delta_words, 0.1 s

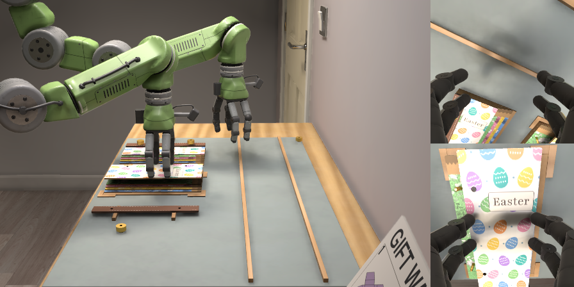R -130 429 1205, 0 100 0, -2 0 -100, 68, tips 18 -41 147, 18 43 147, -18 43 147, -18 -44 147. L 39 406 1405, 0 100 0, 40 0 -92, 86, tips 18 51 147, 18 -51 147, -18 -51 147, -18 51 147. Base. Camera 1289, 0 30 95, 100 1 0

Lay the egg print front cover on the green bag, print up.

R away 3 close 15t500511498i500485498m500485498r500516498 L right 0 open 1i500500500m500500500r500500500 B500500500
